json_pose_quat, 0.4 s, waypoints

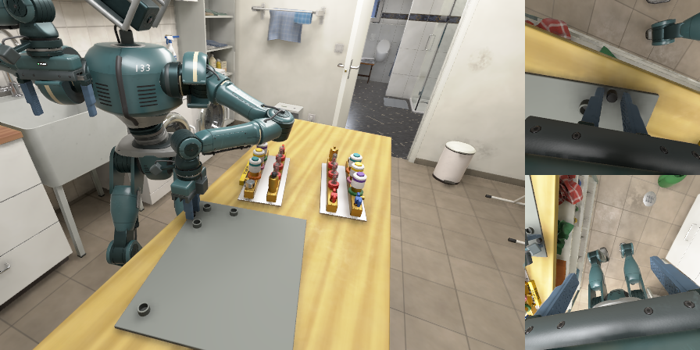R 347 -63 1152, 0 0 -100, 0 -100 0, 110. L 399 219 885, -1 0 -100, -94 34 1, 27. Base. Camera 1007 332 1383, -84 11 -52, 9 99 6
{"right": {"position": [0.347, -0.063, 1.152], "rotation": [0.000, -1.000, 0.000, 0.000], "gripper": 0.110}, "left": {"position": [0.399, 0.219, 0.885], "rotation": [0.002, 0.575, -0.818, -0.002], "gripper": 0.027}, "base": [0.000, 0.000, 0.000]}

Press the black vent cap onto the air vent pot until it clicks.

{"left": {"position": [0.399, 0.218, 0.884], "gripper": 0.000}}
